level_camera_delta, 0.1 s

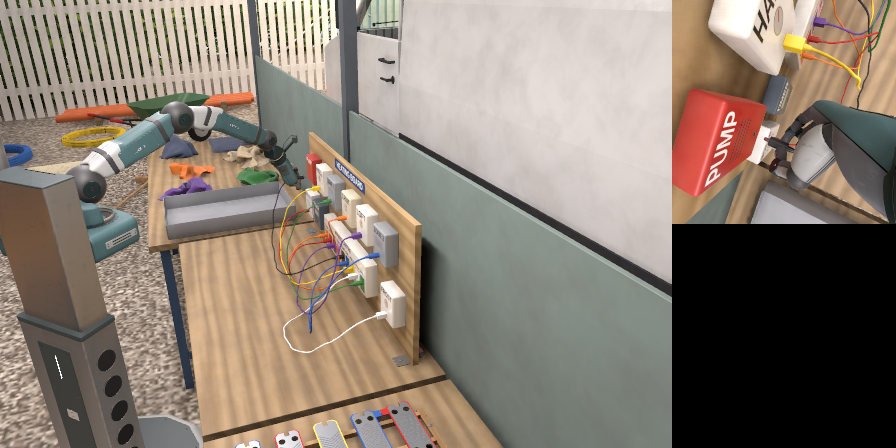R -173 689 2012, 28 49 83, 20 81 -55, 2, tips 18 34 106, 18 57 108, 6 45 62. Base. Camera 964, -2 40 92, 100 4 0

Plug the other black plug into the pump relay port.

R502500500501501499498t500503498i501495497m500500500 B500500500
